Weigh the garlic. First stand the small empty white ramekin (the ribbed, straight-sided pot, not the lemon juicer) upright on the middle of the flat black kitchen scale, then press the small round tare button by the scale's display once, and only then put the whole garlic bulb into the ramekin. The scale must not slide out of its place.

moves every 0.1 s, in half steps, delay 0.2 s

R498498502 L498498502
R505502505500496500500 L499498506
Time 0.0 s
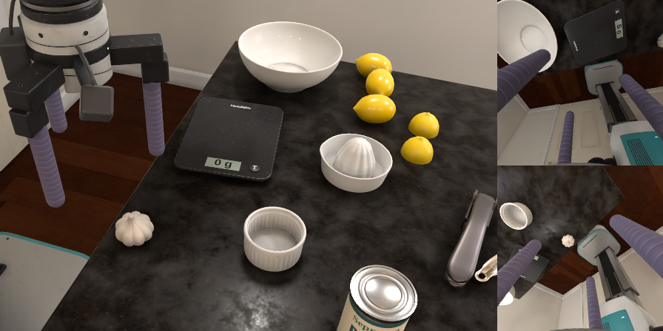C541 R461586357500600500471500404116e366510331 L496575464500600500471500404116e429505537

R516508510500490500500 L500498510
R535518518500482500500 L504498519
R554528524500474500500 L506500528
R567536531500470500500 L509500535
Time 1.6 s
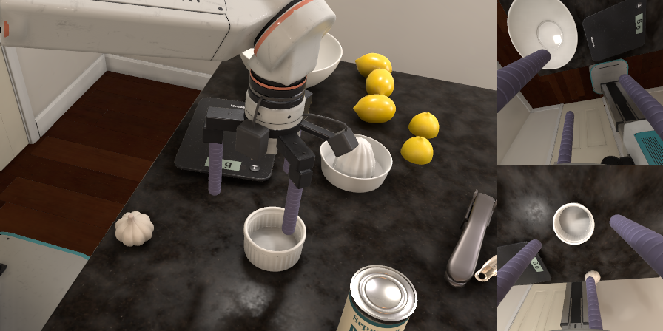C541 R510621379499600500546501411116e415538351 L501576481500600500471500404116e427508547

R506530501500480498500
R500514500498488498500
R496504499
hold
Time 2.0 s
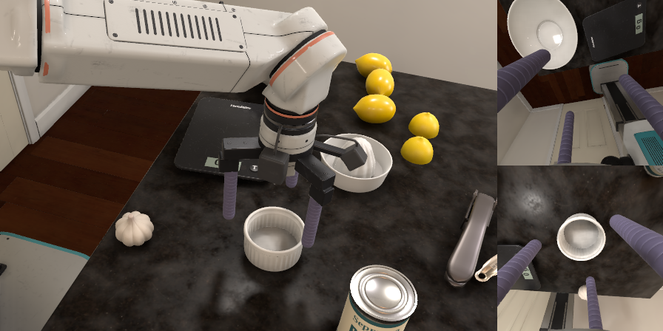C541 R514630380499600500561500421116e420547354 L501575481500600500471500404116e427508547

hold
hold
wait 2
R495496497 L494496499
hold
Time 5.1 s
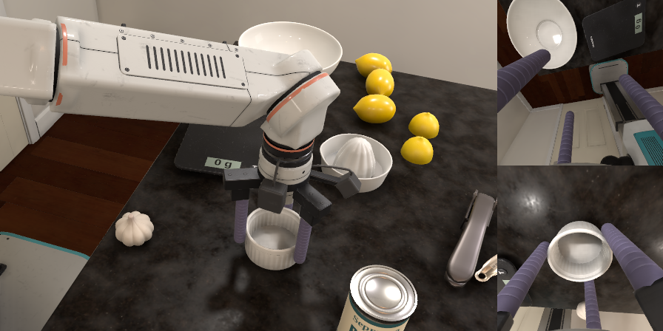C541 R514641380500600500562500421088e422552354 L500575480500600500471500404116e427508547

hold
R496482499
R495464503e502496502
R492444519e499484506
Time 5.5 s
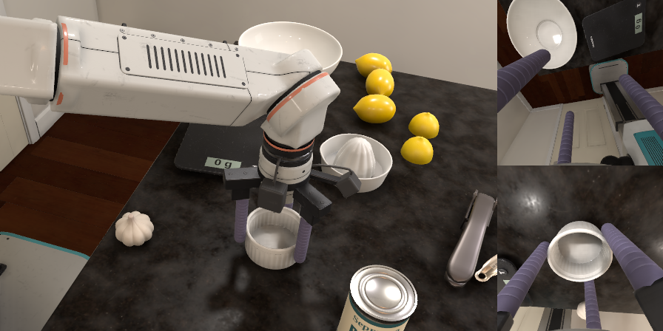C541 R515641380500600500562500421088e422552354 L500575480500600500471500404116e427508547

R488438538e499474516
R482444564e502470527
R476462585e507476534
R476480595e510482539 L498498502
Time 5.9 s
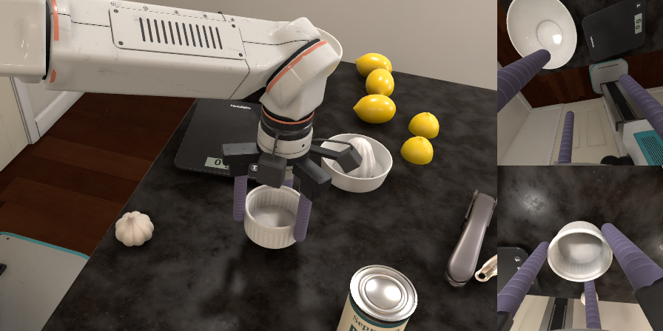C541 R513630386500600501561500421088e421545356 L500575480500600500471500404116e427508547

R475492599e513488544
R473496599e513490546
R473496599e514494548
R473496599e514496550
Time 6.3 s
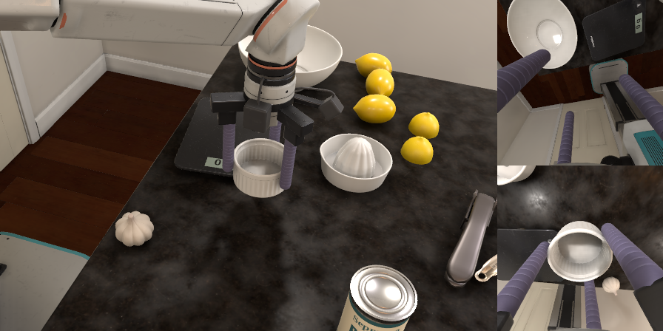C541 R509627405500600500561500421088e422541362 L500575481500600500471500404116e427508547

R473498601500498500500e513498556
R473502599e514500558
R476508593e515508556
R480520575
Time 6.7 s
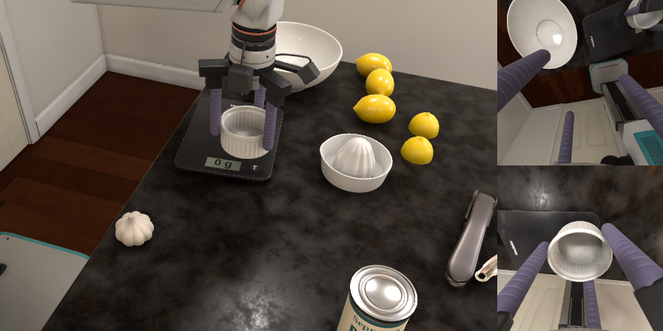C541 R503627427500600500562500421088e424538373 L500575481500600500471500404116e427508547

R482532556
R490532529
R494528509
R496518499
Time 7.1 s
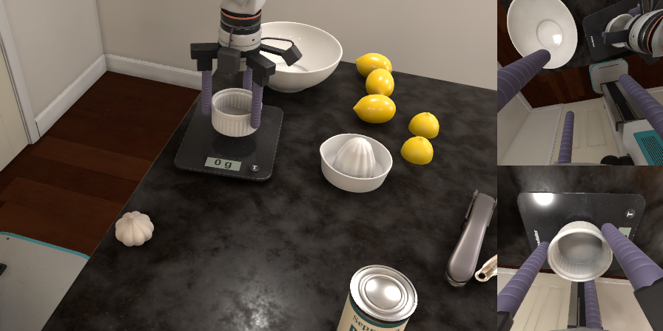C541 R499632445500600500562500422088e426540383 L500575481500600500471500404116e427508547

R497510497
R498504498
hold
hold
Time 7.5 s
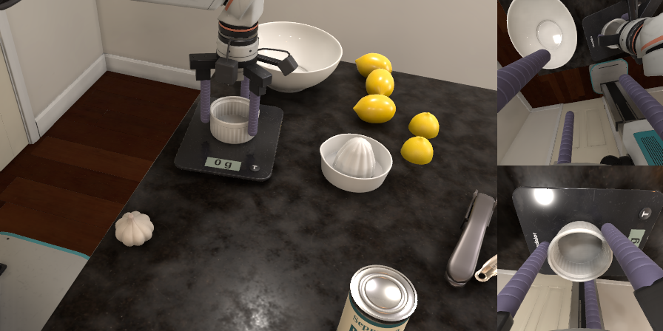C541 R499637446500600500562500422088e427542384 L500575480500600500471500404116e427508547

hold
R497500497500500500520
hold
hold
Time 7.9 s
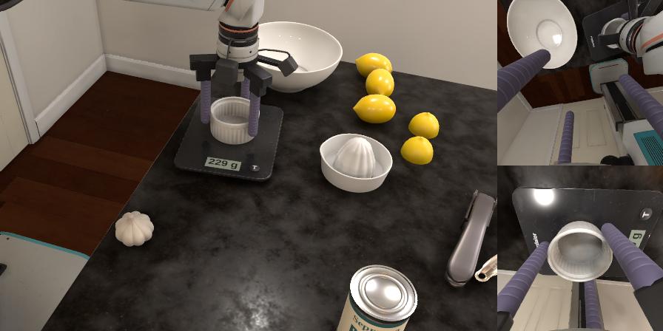C541 R499637446500600500562500422088e427542385 L500575481500600500471500404116e427508547

hold
R498494500
R498480500
R497464497
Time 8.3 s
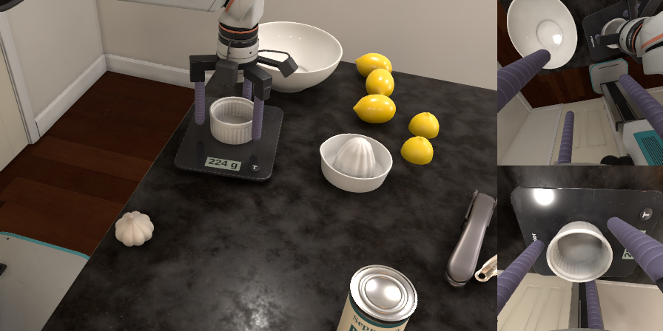C541 R499637446500600500562500422108e427542384 L500575481500600500471500404116e427508547

R500450492e495488495
R504446482e494488491
R513460458e496496481
R522478433500502500460e498508471
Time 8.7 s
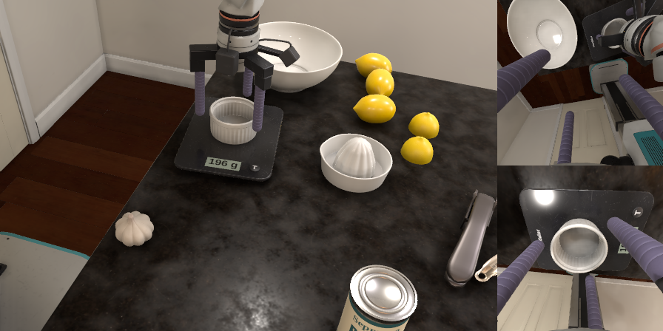C541 R499631445500600500562500422108e426539384 L500575481500600500471500404116e427508547

R530492416500502500460e501516465
R533500411500500500460e503522466
R527512420500500500460e504526470
R519528439500500500460e507532479
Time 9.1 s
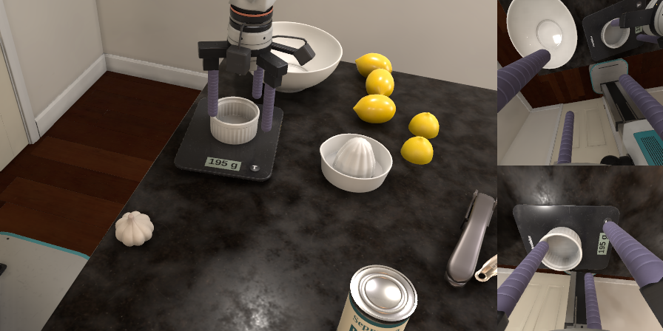C541 R505625430500600500562500421068e425540375 L501575481500600500471500404116e427508547

R512544462498500500460e508534490
R507554477498500498475e513534497
R502544490e512530501
R499528496
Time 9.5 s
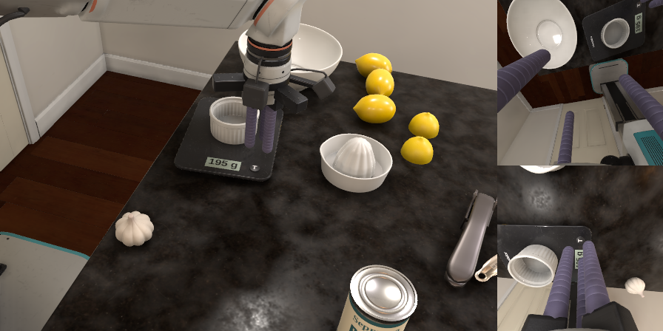C541 R510631419500600500562500421009e426544371 L500575481500600500471500404116e427508547

R496512499
R496502499500500500500
hold
hold
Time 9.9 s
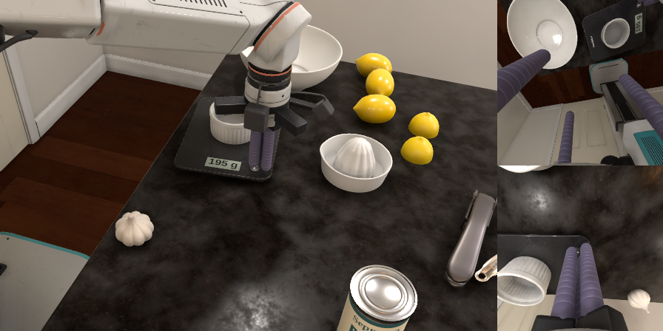C541 R510639418500600500562500421009e427547371 L501575481500600500471500404116e427508547

hold
R497500497
R497504497
R497508495
R497508495
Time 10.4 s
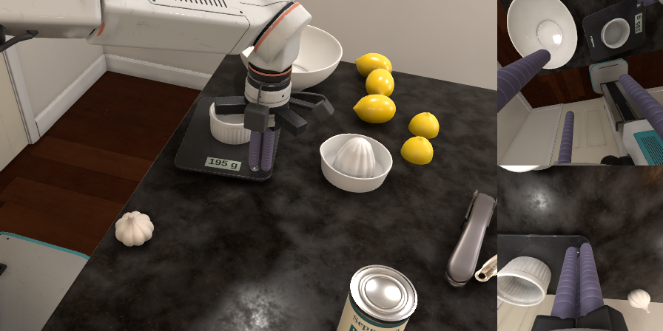C541 R510639418500600500562500421009e427548371 L500575481500600500471500404116e427508547

R497508495
R497506497
R497506497
R496506499
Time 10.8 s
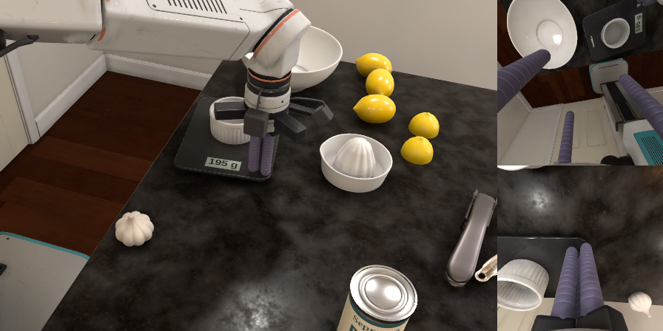C541 R510641417500600500562500421009e427549371 L500575481500600500471500404116e427508547

R496506499
R496506499
R496510499
R496498499
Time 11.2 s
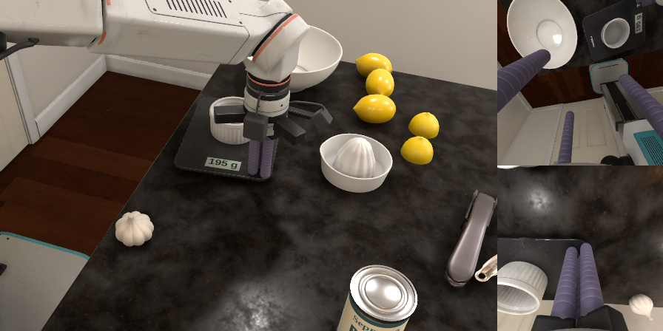C541 R510642417500600500562500421009e427549371 L500575481500600500471500404116e427508547

hold
hold
hold
hold
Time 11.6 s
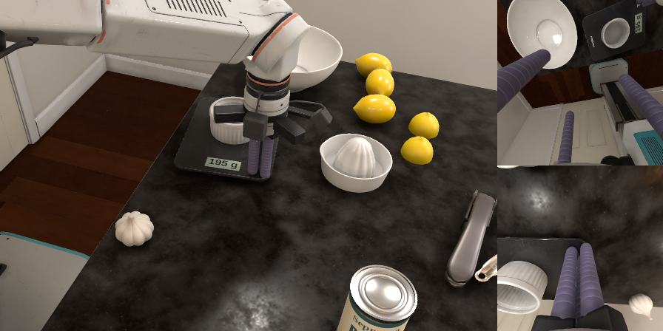C541 R510642417500600500562500421009e427549371 L500575481500600500471500404116e427508547

hold
R496484499
R498472500
R498478498
R497492497
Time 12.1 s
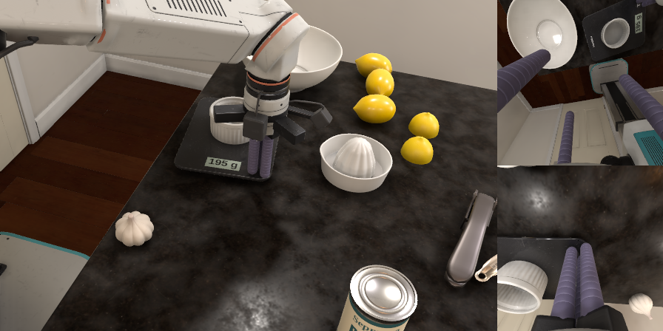C541 R510641417500600500562500421009e427548371 L500575481500600500471500404116e427508547

hold
hold
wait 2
R494482499
R491466496500500500540
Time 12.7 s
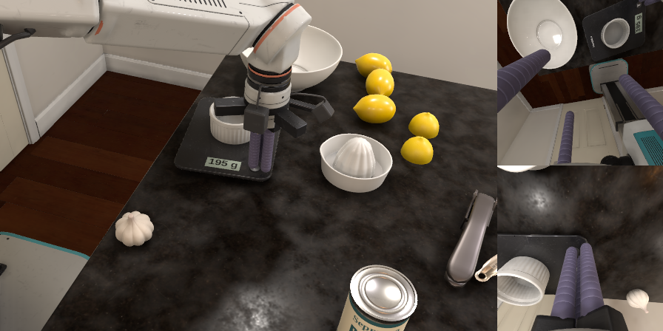C541 R510639417500600500562500421009e427547371 L500575481500600500471500404116e427508547

R479456485500500500540
R462454476502500500540
R443464459502500500540e465466442
R427480448500500500540e458468430
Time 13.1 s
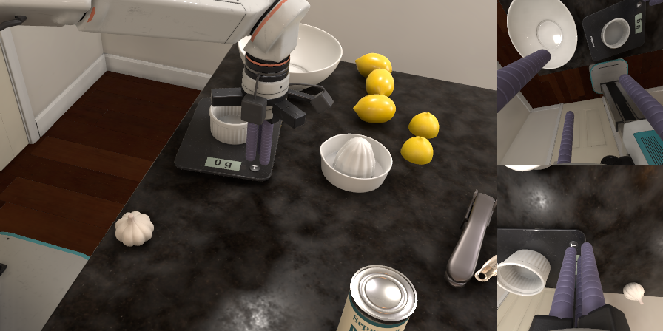C541 R508633416500600500562500421020e425543369 L501575481500600500471500404116e427508547

R418492442e452472427
R416496441e449476430
R416498443e447480434
R416498443e444484437
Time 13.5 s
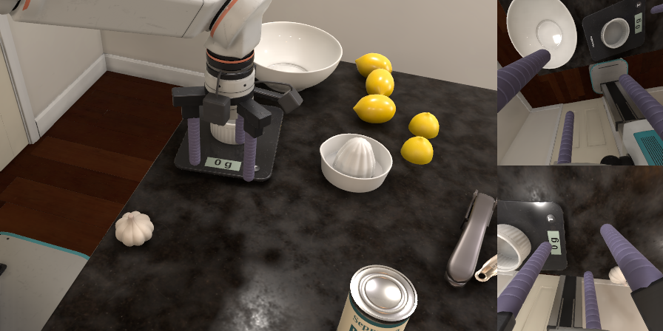C541 R494628405501600500562499421086e414534354 L500575480500600500471500404116e427508547

R416500443e441488439
R420500444e443492443
R431502451e451496453
R443506461e461502463
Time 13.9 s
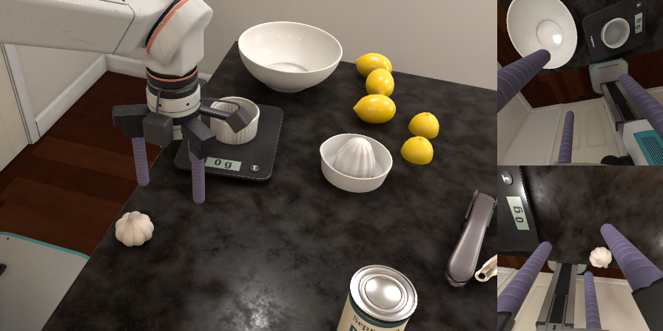C541 R474628392501600500562499421086e397528335 L500575481500600500471500404116e427508547

R463508474
R477508485
R489504494500500502500
hold
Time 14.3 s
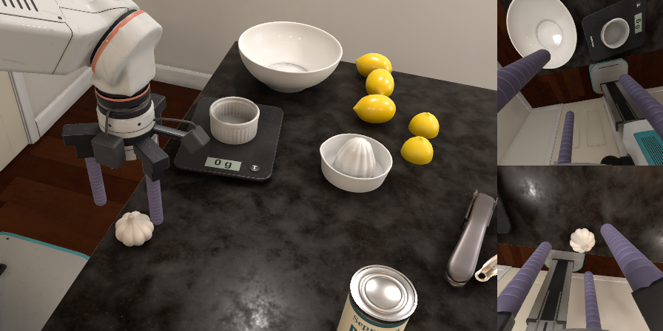C541 R464629384501600500562500421086e391528330 L500575480500600500471500404116e427508547

hold
hold
R493518503
R489538504
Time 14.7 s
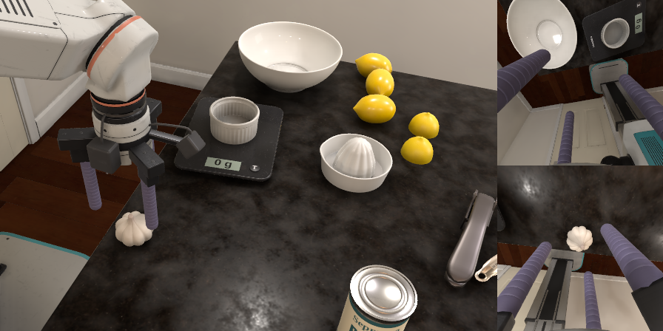C541 R463630384500600500562500421086e390528329 L500575480500600500471500404116e427508547

R491552502
R496554499e523530499
R498542500e519528498
R498524500500500500500e513518499
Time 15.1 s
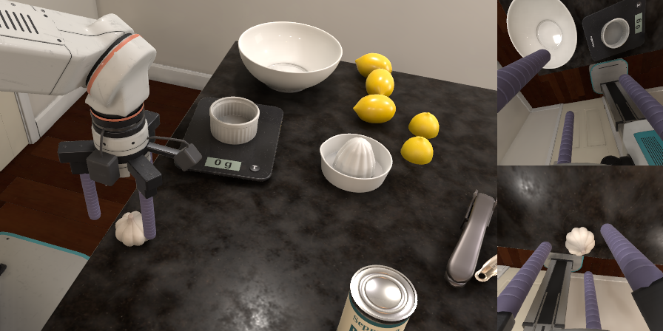C541 R462637384500600500562500421086e392530329 L500575480500600500471500404116e427508547

R498510500
hold
hold
R498498500500500500460
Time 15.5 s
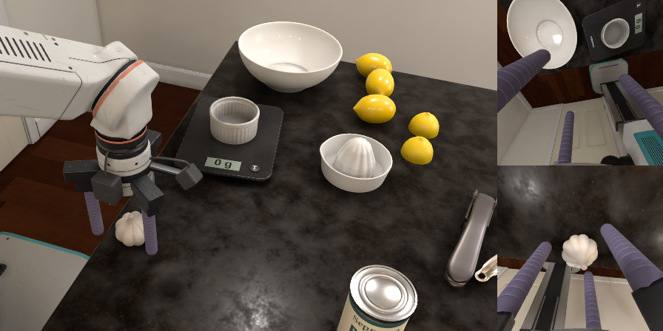C541 R462644384499600500562500421086e395534329 L500575480500600500471500404116e427508547

hold
hold
hold
hold
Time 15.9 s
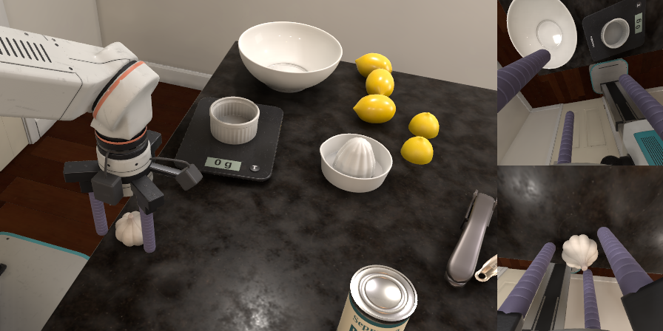C541 R462644384499600500562500421062e395534329 L500575480500600500471500404116e427508547

hold
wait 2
R496482499
R498462502
R502436509
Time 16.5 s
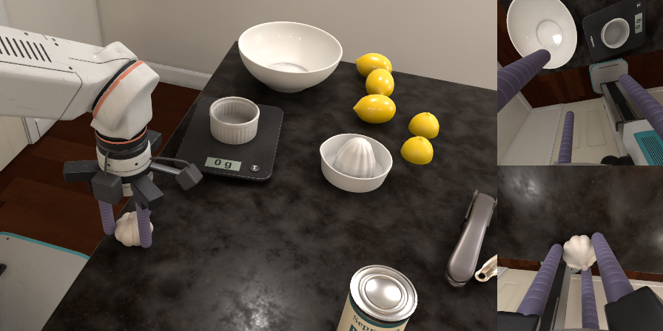C541 R462644384499600500562500421053e395534329 L500575480500600500471500404116e427508547

R508418518e491468514
R521418537e508470528
R531432556500500500500e529474547
R544456575e546482561
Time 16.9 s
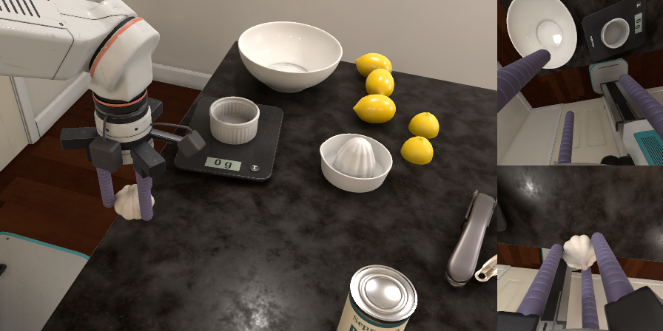C541 R464629387500600500562500421053e392528330 L500575480500600500471500404116e427508547

R549476586e561494570
R552490591e564504575
R552496591e562510576
R550498590e559516578
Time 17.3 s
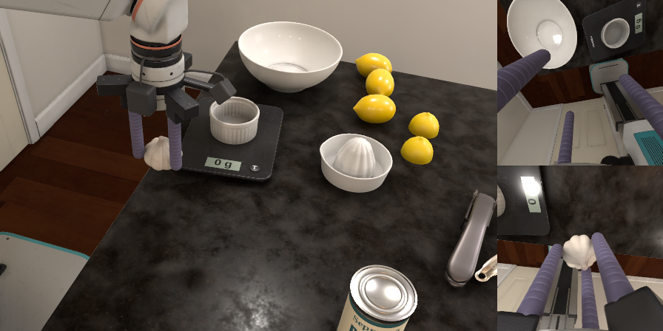C541 R474621404499600500562500421053e401524343 L501575481500600500471500404116e427508547

R553498589e555520579
R553500589e552526581
R553498589e550530584
R552500585e544534583
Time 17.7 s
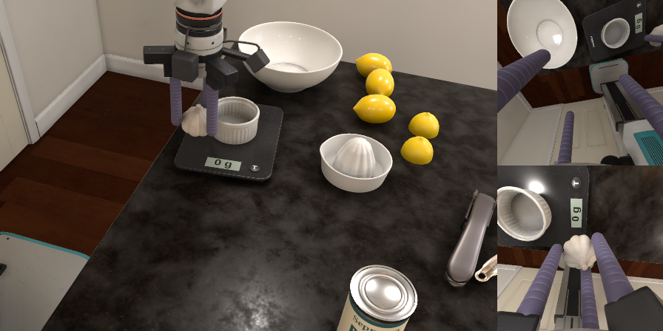C541 R486621424499600500562501421053e413526361 L500575481500600500471500404116e427508547

R545506577e538538580
R533518558501500496500e530538562
R521530535e524538540
R512534513
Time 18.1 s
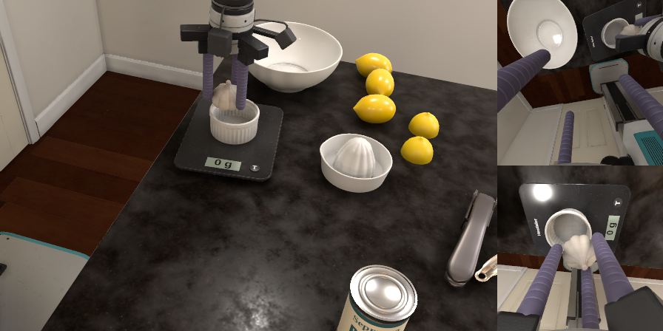C541 R496622443499600500562501421053e422532380 L501575481500600500471500404116e427508547

R502532500
R497524497
R496514499
hold
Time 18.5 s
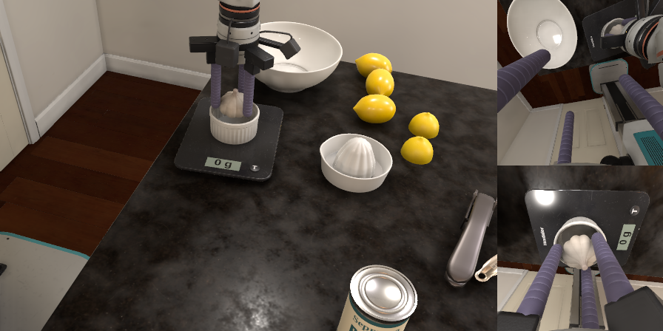C541 R499630446500600500562500421053e426538385 L500575480500600500471500404116e427508547

hold
R498498498
hold
hold
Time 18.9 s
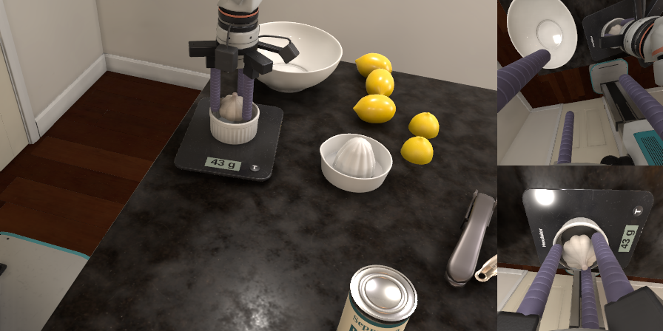C541 R499631446500600500562500421053e426539385 L500575481500600500471500404116e427508547

hold
R497498497500500500510
hold
hold
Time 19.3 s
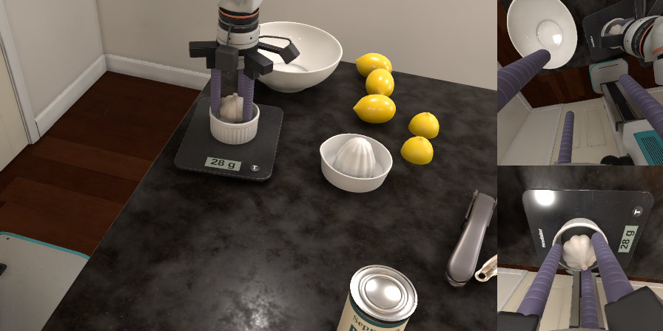C541 R499631446500600500562500421053e426539385 L500575481500600500471500404116e427508547

hold
hold
hold
R498490500
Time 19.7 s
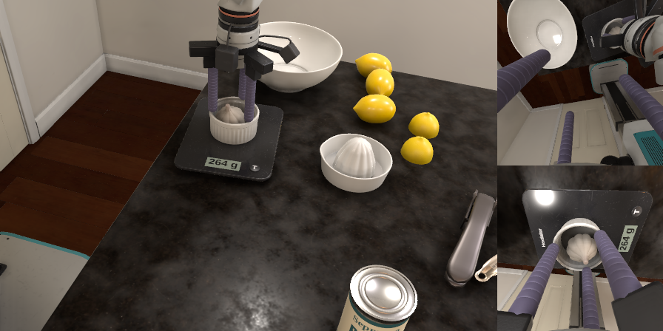C541 R499631446500600500562500421063e426539385 L500575481500600500471500404116e427508547

R498476500
R493452494
R489432483e487474485
R481426465500500500540e480468467
